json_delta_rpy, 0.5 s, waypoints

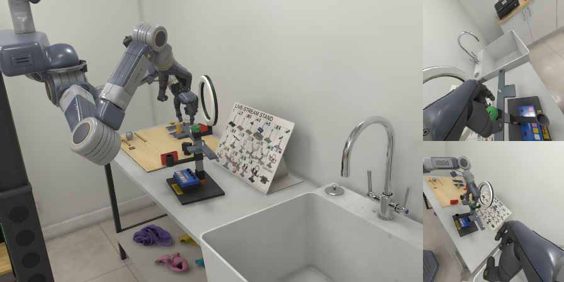R 347 -332 492, -7 16 -98, 91 42 0, 23, tips 16 20 107, 17 74 107, 6 43 74, -10 40 66, -22 39 59. L 542 -14 304, 0 -1 -100, -28 96 0, 28, tips 15 -17 124, 15 -77 126, 6 -43 74, -10 -40 66, -22 -39 59. Base. Camera -167 -1476 828, 45 82 -36, 86 -51 -8

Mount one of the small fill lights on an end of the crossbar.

{"right": {"position": {"x": -0.1, "y": -0.2, "z": 0.0}, "thumb": {"thumb_x": 0.2, "thumb_y": 0.4, "thumb_z": 0.1}, "index": {"index_x": 0.0, "index_y": 0.1, "index_z": 0.1}, "middle": {"middle_x": 0.0, "middle_y": 0.3, "middle_z": -0.2}, "ring": {"ring_x": 0.0, "ring_y": 0.1, "ring_z": -0.3}, "little": {"little_x": 0.2, "little_y": 0.1, "little_z": -0.4}}, "left": {"position": {"x": 0.0, "y": 0.0, "z": 0.1}, "rotation": {"roll": -0.1, "pitch": 0.0, "yaw": 0.0}, "grip": 1.00, "thumb": {"thumb_x": -0.1, "thumb_y": 28.6, "thumb_z": -1.0}, "index": {"index_x": 6.8, "index_y": -28.9, "index_z": -1.8}, "middle": {"middle_x": -0.2, "middle_y": -62.4, "middle_z": 51.1}, "little": {"little_x": 0.1, "little_y": -0.2, "little_z": -0.5}}, "base": {"forward": -0.1, "left": -0.2, "turn_left": 0.0}}
